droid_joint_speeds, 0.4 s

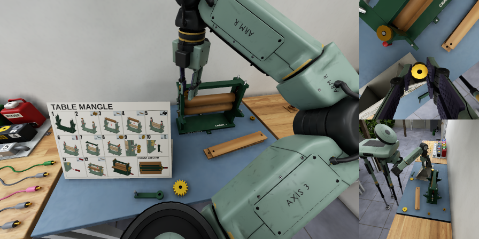R joints 76 114 -53 103 -59 113 88, 599 -111 297, 10 -1 -100, -72 -69 -6, 25. Torso joints 599. Base. Camera 237 -15 514, 72 -13 -68, -18 -98 0

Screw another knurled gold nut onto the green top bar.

[-0.64, 0.15, -0.46, -0.91, -0.21, 0.11, -1.02, 0.87, -0.001, 0.000, 0.000, 0.000]
